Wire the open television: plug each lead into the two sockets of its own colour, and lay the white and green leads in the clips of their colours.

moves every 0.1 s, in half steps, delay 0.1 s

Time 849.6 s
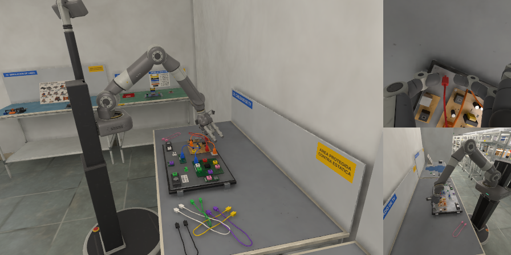C521 R520664636524597509552495415025t500474658i530622659m500523660r470624657e448520603

R495508496
R491516494
R488520494500502500500
R487520492
R484518492
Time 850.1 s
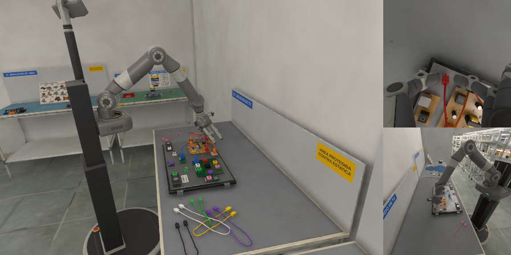C521 R518667634524597509551495414025t500474658i530622659m500523660r470624657e449520603

R488514494
R492510496
R495506496
hold
R499500498
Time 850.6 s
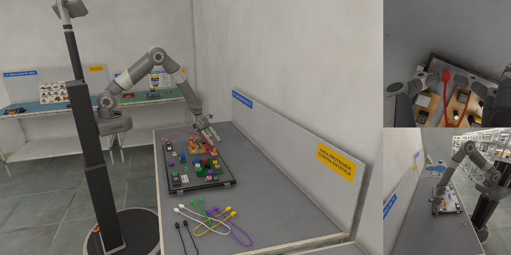C521 R516670633524597509551495414025t500474658i530622659m500523660r470624657e449521604

hold
hold
Rt500504500i500503498m500496500
Rt500505500m500495500
Rm500495500
Rt500504500m500495500
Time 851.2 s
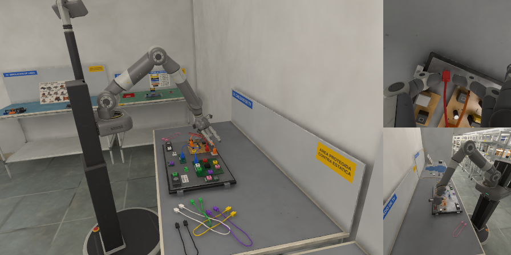C521 R515670633524597509551495414019t500478658i530624658m500519660r470624657e449521604

Rt500503500m500495500
Rt500503500m500495500
Rt500500499m500498499
Rt500503498i500496504m500494497r500496504
Rt500506497i500493506m500490495r500493506
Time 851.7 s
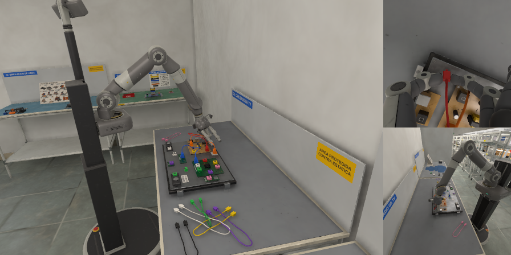C521 R515670633524597509551495414013t500480658i530625657m500516660r470624657e449521604

Rt500507497i500493506m500490495r500493506
Ri500492506m500490495r500492506
R500500500i500492506r500492506
Ri500492506r500492506
Ri500492505r500492505
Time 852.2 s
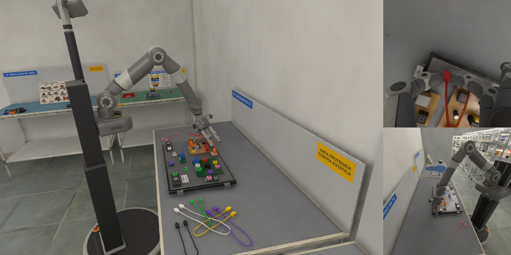C521 R516670633524597509551495414011t500481658i530614666m500515660r470614666e449521604

Ri500492505r500492505
R500498500t500508496i500493504m500487493
R501488504t500515491i500494503m500476485r500495503
R503476510500500503500t500522486i500495503m500466475r500495503
R506462515496502508500t500522485i500494503m500466474r500495502
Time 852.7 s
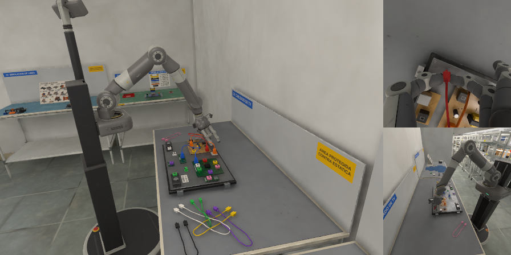C521 R516669634524597509551495414010t500481657i530603672m500514659r470604672e449520604

R510450517494504512500t500522486i500494503r500496502
R512438519492506516500r500496502
R512428516489508518500i500496502r500495502e491490504
R512418503491512514500
R513410488494514512500
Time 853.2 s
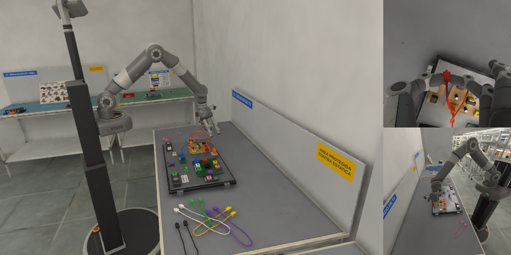C521 R518652638511599501546495411009t500482657i530596676m500514659r470597675e446517605

R513400470496518511500
R513396455496524508500
R513400440496530508500
R513406428498536507500
R515418414499544506500
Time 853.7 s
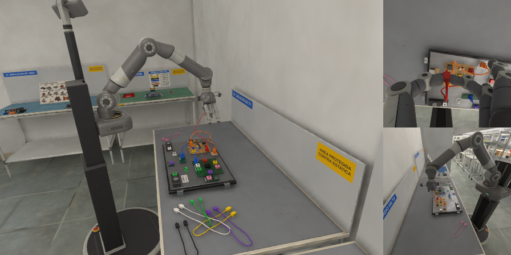C521 R521625626503600496525495403009t500482657i530595676m500514659r470595676e438508602

R515428404498552504500
R514436396500558503500r500499501e487488470
R510444394500562503500e492492466
R507460390500562503500
R501480389502562506500
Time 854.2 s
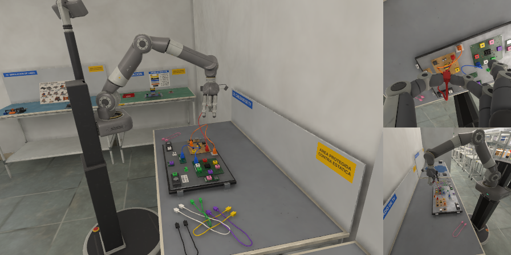C521 R524606598498600496472495404009t500482657i530595676m500514659r470595676e434504594

R494506389504564509500
R487528387507564510500
R485540384510564510500
R481546386512564509500
R480554400512560509500
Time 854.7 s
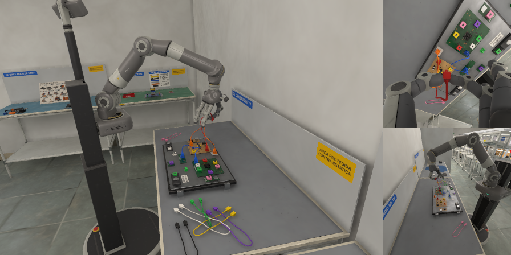C521 R521612567490599507421496438009t500482657i530595676m500514659r470595677e437507584

R477562417513552508500
R476578448514540509500e522536446
R475594477516528511500
R476606501517518512500
R475612517517512512500
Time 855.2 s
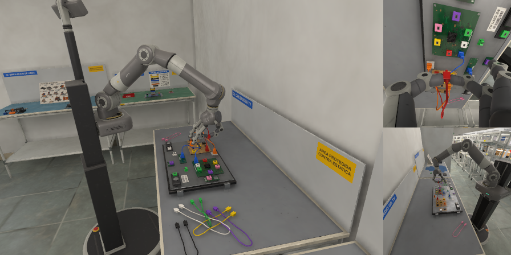C521 R515633552486596526404493474009t500482657i530595676m500514659r470595677e444517570

R476606521513508510500
R479594519512508509500
R486572518508506504500
R492554513504502502500e510528487
R494532509
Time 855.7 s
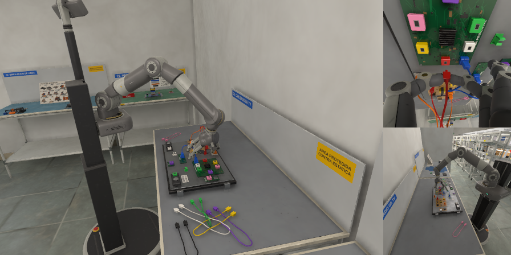C521 R509659558480591537403487480009t500482657i530595676m500514659r470594677e453533564

R496520505
R500508503
hold
hold
hold
R500504500491500494500
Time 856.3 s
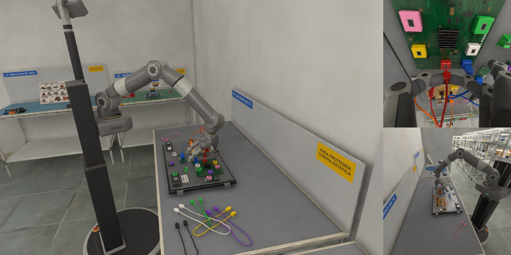C521 R509662559480591538403487480009t500482657i530595676m500514659r470595677e454535563

R500508500483498490500
R498508501486500495500
R498508501494500499500
R500508500
R500506503
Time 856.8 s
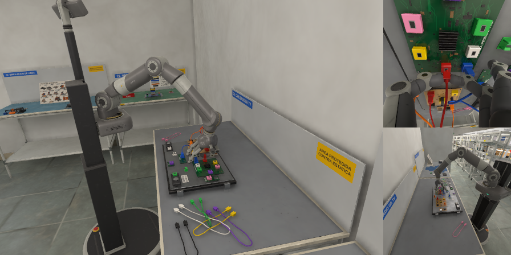C521 R509664558484594529403489480009t500482657i530595676m500514659r470594677e454532567

R499504506
R500506503
R500508503
R500510503
R500510503
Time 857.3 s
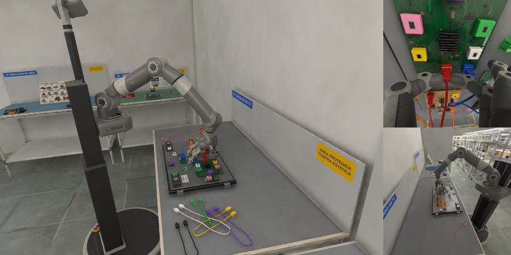C521 R509665559484594529403489480009t500482657i530595676m500514659r470594677e454533567

hold
hold
R500518503
R499526506
R498526504
hold
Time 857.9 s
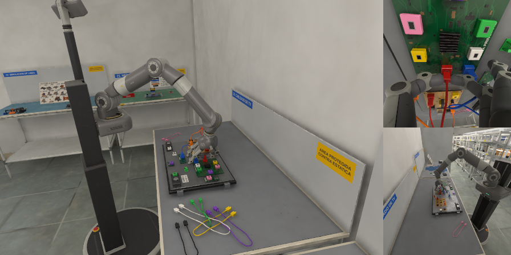C521 R509666559484594529403489480009t500482657i530595676m500515659r470594677e454534567

hold
R498528504
R498532507
hold
hold
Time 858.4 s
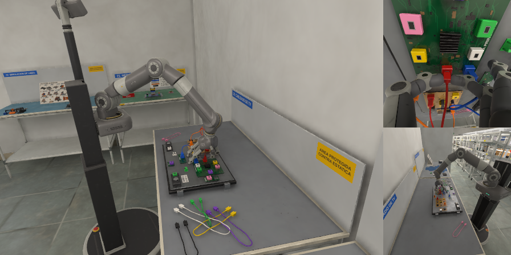C521 R509667559483594529403489480010t500482656i530595676m500515658r470594677e455534567

R498516504
R497500502
R498486501
R498474501
R499478498
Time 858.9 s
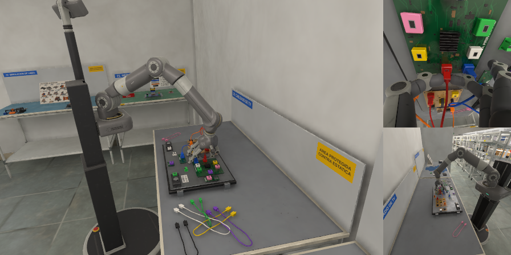C521 R509665559483594529403489480009t500482657i530595676m500515659r470594677e454533568

hold
hold
hold
R500506500497500500500
R500512500
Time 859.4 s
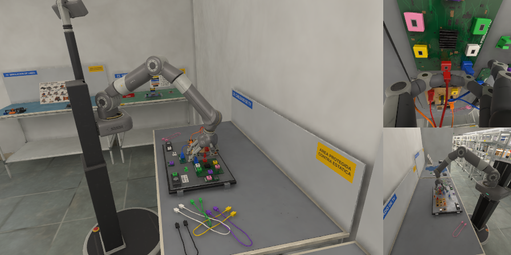C521 R509663559484594529403489480009t500482657i530595676m500515659r470594677e453531568

R501512502497502500500
R500508500
R498506501
R500506503
R500506503
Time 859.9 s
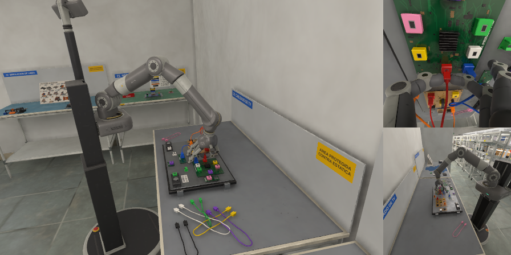C521 R509665559484595528402489481009t500482657i530595676m500515659r470594677e454532569

R500508503
R500510503
R500512503
hold
hold
R500520503
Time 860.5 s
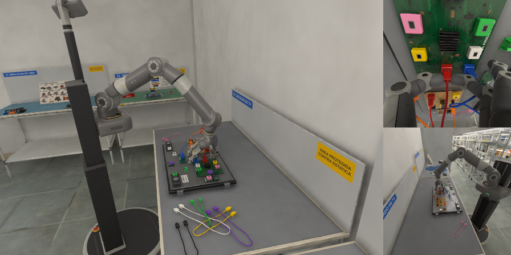C521 R509666559484595527402489481009t500482657i530595676m500515659r470594677e454533569

R498528504
R498528504
hold
hold
hold
